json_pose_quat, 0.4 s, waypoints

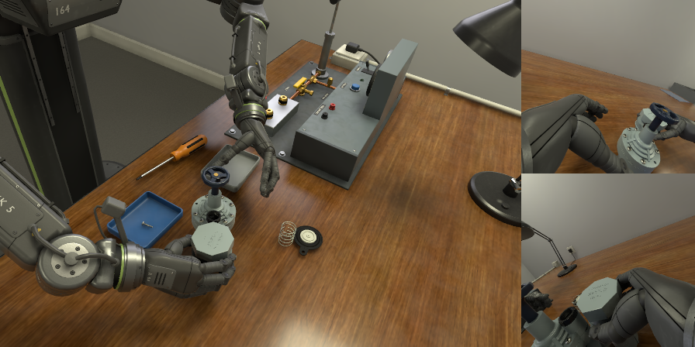R 652 -279 80, 7 91 -41, 100 -7 0, 53, tips 12 9 105, 17 74 105, 3 74 105, -11 67 102, -23 69 92. L 615 -137 107, -2 -88 -47, -100 2 0, 81, tips 13 10 103, 18 -89 104, 3 -90 105, -11 -90 102, -24 -88 86. Camera 840 -581 566, -29 69 -67, 87 49 12
{"right": {"position": [0.652, -0.279, 0.080], "rotation": [0.370, -0.613, -0.572, -0.400], "gripper": 0.053, "thumb": [0.012, 0.009, 0.105], "index": [0.017, 0.074, 0.105], "middle": [0.003, 0.074, 0.105], "ring": [-0.011, 0.067, 0.102], "little": [-0.023, 0.069, 0.092]}, "left": {"position": [0.615, -0.137, 0.107], "rotation": [0.368, 0.600, -0.613, 0.360], "gripper": 0.081, "thumb": [0.013, 0.010, 0.103], "index": [0.018, -0.089, 0.104], "middle": [0.003, -0.090, 0.105], "ring": [-0.011, -0.090, 0.102], "little": [-0.024, -0.088, 0.086]}}

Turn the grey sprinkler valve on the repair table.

{"right": {"position": [0.651, -0.276, 0.078], "rotation": [0.381, -0.599, -0.588, -0.388], "gripper": 0.038, "thumb": [0.016, 0.045, 0.095], "index": [0.017, 0.051, 0.102], "middle": [0.003, 0.061, 0.103], "ring": [-0.010, 0.064, 0.101]}}
